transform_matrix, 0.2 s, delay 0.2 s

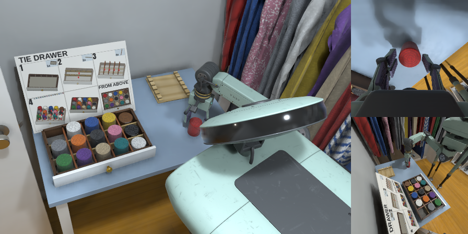R 543 -273 72, 0 0 -100, -91 -41 0, 62. Base. Camera -74 469 1056, 49 -50 -72, -61 -78 12
matrix: 0.411 -0.912 0.001 0.543 -0.912 -0.411 0.000 -0.273 0.000 -0.001 -1.000 0.072; gripper: 0.062
base: 0.000 0.000 0.000

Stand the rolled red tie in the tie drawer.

matrix: 0.410 -0.912 0.002 0.543 -0.912 -0.410 0.000 -0.273 0.001 -0.002 -1.000 0.070; gripper: 0.044
